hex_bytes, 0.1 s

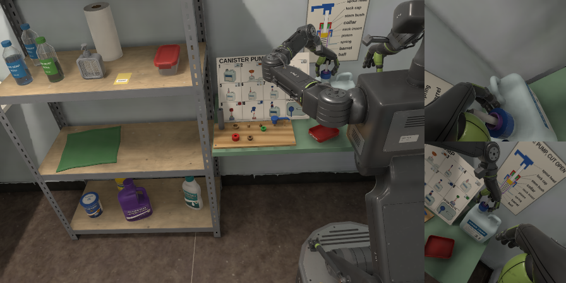R 514 663 1096, -1 100 0, -4 0 100, 96, tips 15 -12 123, 21 106 124, 4 106 125, -13 107 122, -28 104 102. L 439 820 1384, -1 100 1, -99 -1 -16, 51, tips 15 -14 124, 24 -80 126, 6 -80 126, -10 -41 60, -22 -40 55. Base. Camera 1742, -6 65 76, 100 9 0

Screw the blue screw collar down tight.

8008008008008008000008008008008008008008008008008008008008008008008008008008138046187768008008008008008008008008008008018137F580280D800800800
